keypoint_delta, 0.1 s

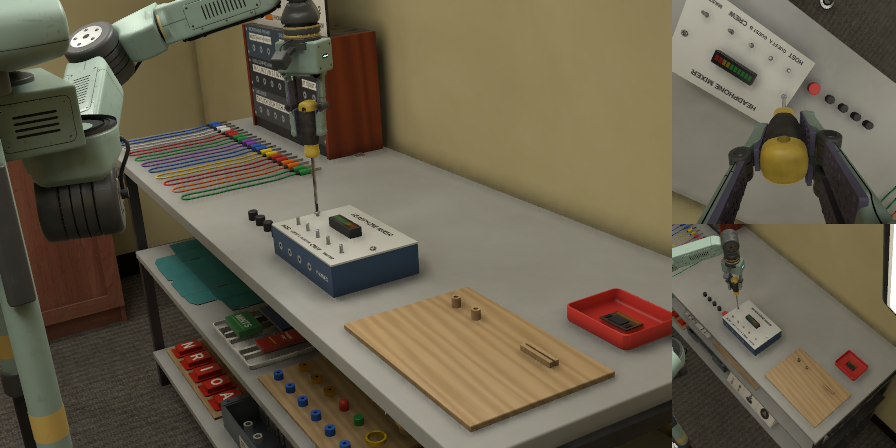R -73 347 1480, 0 100 0, -86 0 51, 30. Base. Camera 576, -3 34 94, 100 8 0

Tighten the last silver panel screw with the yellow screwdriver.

R498499501496500523504500475
